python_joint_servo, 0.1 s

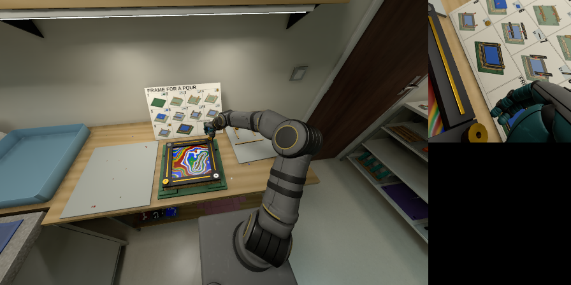R joints 37 38 51 98 -29 21 -7, 574 87 80, 3 2 -100, 88 48 3, 31, tips 7 19 104, 20 62 106, 5 62 105. Torso joints 583. Base. Head -9 49. Camera 17 147 653, 65 -10 -75, -15 -99 0
arm.servo_j([0.642, 0.671, 0.891, 1.717, -0.507, 0.371, -0.118])
arm.gripper.move(0.031)
arm.move_thumb(0.007, 0.019, 0.104)
arm.move_index(0.020, 0.062, 0.106)
arm.move_middle(0.005, 0.062, 0.105)
torso.move(0.583)
base.move(0.000, 0.000, 0.000)
head.move(-0.150, 0.850)

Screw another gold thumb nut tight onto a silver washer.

arm.servo_j([0.668, 0.620, 0.923, 1.756, -0.480, 0.397, -0.111])
arm.gripper.move(0.032)
arm.move_thumb(0.012, 0.017, 0.104)
arm.move_middle(0.005, 0.061, 0.105)
base.move(0.000, 0.000, -0.001)
head.move(-0.149, 0.848)
